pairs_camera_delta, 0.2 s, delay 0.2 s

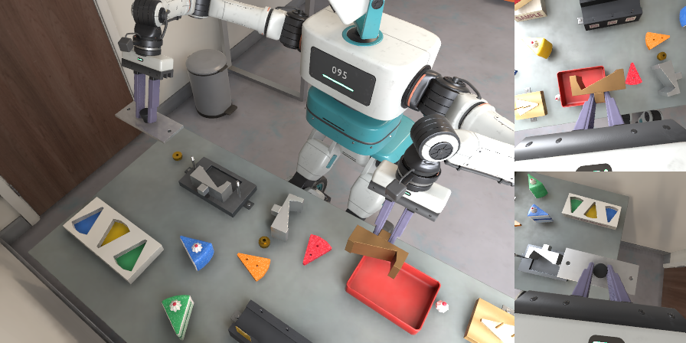R -298 -151 971, -17 86 48, -87 -37 34, 31. L 266 137 759, -8 74 67, -80 -45 40, 22. Camera 832, -5 -63 -78

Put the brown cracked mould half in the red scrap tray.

R: position x=+0 y=-1 z=-1 rotation rx=+0.0 ry=-0.1 rz=+0.1 grip=-30 | L: position x=+47 y=+57 z=+9 rotation rx=-0.4 ry=+0.0 rz=-0.1 grip=-22
